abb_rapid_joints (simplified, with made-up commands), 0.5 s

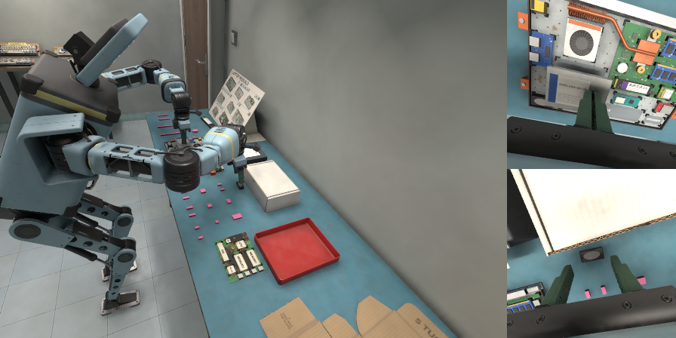R joints 121 40 -94 86 84 -80 51, 614 -240 62, 16 0 -99, -7 -100 -1, 59. L joints 129 28 -100 110 95 -81 82, 454 84 77, 0 -1 -100, 1 -100 1, 3. Torso joints 356. Base. Camera 254 -1025 713, 39 72 -58, 90 -42 9
T_ROB_R: MoveAbsJ [121.1,39.7,-94.1,86.2,83.9,-80.2,51.4], v10, fine, tool0;
T_ROB_R: g_MoveTo 59.3;
T_ROB_L: MoveAbsJ [128.8,28.0,-99.9,110.2,94.9,-81.3,81.7], v10, fine, tool0;
T_ROB_L: g_MoveTo 2.6;
Set_torso [356.2];
Set_base [0.0,0.0,0.0];

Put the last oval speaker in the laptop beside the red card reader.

T_ROB_R: MoveAbsJ [120.3,39.2,-95.9,85.3,83.4,-77.8,51.3], v40, fine, tool0;
T_ROB_L: MoveAbsJ [127.3,27.5,-100.8,109.8,93.3,-80.7,81.9], v40, fine, tool0;
T_ROB_L: g_MoveTo 0.3;
Set_base [0.2,0.1,0.0];
